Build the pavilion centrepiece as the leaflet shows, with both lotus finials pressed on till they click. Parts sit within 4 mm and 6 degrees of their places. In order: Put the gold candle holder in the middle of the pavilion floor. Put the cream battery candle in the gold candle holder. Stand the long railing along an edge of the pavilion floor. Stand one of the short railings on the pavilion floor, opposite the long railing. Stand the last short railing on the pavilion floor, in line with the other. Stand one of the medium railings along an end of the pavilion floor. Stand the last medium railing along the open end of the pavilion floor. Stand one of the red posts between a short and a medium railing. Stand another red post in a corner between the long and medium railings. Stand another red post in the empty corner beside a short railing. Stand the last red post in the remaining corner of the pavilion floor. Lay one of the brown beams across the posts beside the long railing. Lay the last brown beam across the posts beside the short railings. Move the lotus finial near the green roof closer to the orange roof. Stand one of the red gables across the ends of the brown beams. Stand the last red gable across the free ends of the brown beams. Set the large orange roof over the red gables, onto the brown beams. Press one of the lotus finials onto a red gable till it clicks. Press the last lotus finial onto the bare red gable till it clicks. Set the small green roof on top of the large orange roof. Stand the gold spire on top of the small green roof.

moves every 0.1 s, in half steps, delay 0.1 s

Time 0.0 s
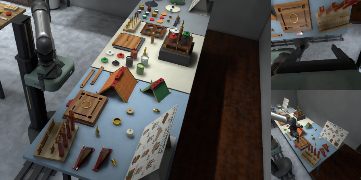C541 R413752534500600500468500405110e387691621

hold
R500496500
R500484500e500484500
R500468500e500466500
R500456500e500458500
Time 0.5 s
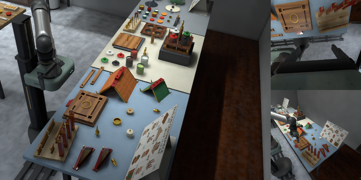C541 R413749534500600500468500405110e387690621

R500448500e500460500
R500452500e500460500
R500458500e500460500
R500462500e500460500
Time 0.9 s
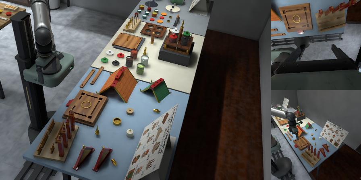C541 R413738534500600500468500405110e387681621

R500462500e500460500
R500464500e500460500
R500462500e500460500
R500464500e500460500
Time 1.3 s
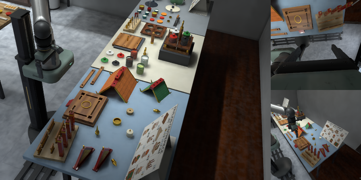C541 R413730534500600500468500405110e387672621

R500474500e500462500
Re500478500
hold
hold
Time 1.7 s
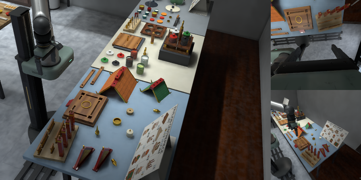C541 R413726534500600500468500405110e387665621

hold
hold
R518514500500500500460
R540530500500500500460
R558548499500500500472
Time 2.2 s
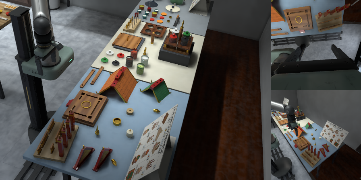C541 R414727534500600500468500405096e387665620

R569560498
R579566499
R582568499
R579568499
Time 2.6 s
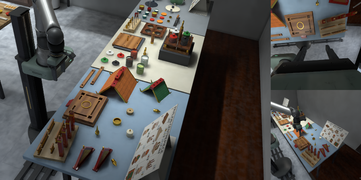C541 R429739534500600500468500405068e391667615

R581566500
R582566499
R581568498
R579568499
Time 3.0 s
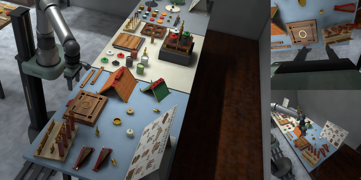C541 R447754534500600500468500405068e399671606

R581568500
R581568500
R581566498
R579566499
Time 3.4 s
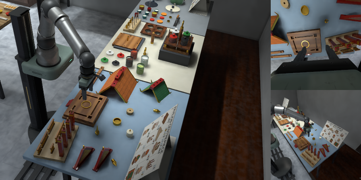C541 R465769534500600500468500405068e409679597

R579568499
R582568499
R582568499e554560467
R579568499
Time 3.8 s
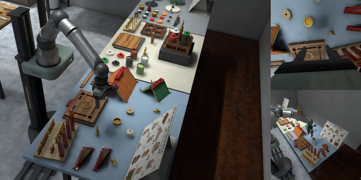C541 R483784533500600500468500405068e422690590

R577568499
R574566500
R564562499
R540552500
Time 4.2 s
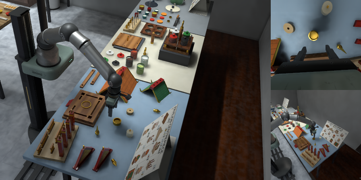C541 R500799534500600500468500405068e434705585

R516538500
R503520500
hold
hold
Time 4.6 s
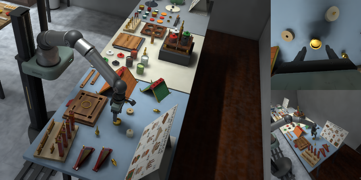C541 R505808533500600500468500405068e439712583

R500498500
hold
hold
R502524501
R502546501
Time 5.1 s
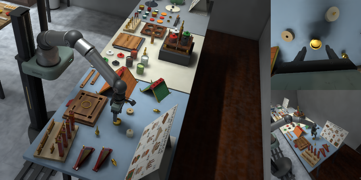C541 R505808533500600500468500405068e439712583

R500552500
R500540497
R500526500
R500512500
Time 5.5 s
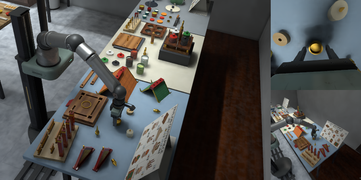C541 R505818533500600500468500405068e441717582

hold
hold
R500500500500500500460
R500500500500500500460
